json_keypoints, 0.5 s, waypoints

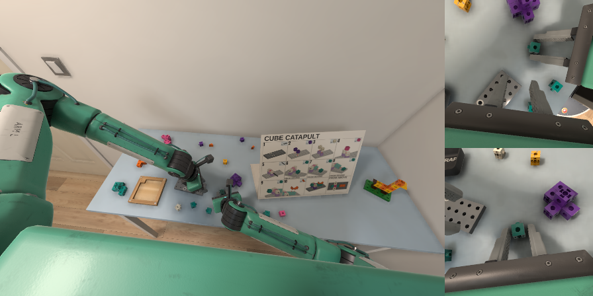R 436 41 797, 66 25 -71, 36 -93 0, 31. L 438 124 854, 13 -28 -95, -93 -37 -1, 38. Base. Head 6 50. Camera 131 9 1488, 64 7 -77, 11 -99 0
{"right": {"points": [357.7, 10.7, 881.8, 427.2, 64.8, 796.5, 445.6, 17.3, 796.5]}, "left": {"points": [422.5, 157.8, 968.5, 410.7, 113.2, 854.0, 464.6, 135.0, 854.7]}, "base": [0.0, 0.0, 0.000], "head": [0.108, 0.873]}

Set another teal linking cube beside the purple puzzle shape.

{"right": {"points": [357.9, 9.6, 899.6, 432.7, 51.0, 814.8, 440.1, 32.3, 814.6]}, "left": {"points": [416.1, 163.3, 982.7, 404.3, 118.8, 868.2, 458.2, 140.6, 868.9]}, "base": [-0.3, -0.6, -0.001]}
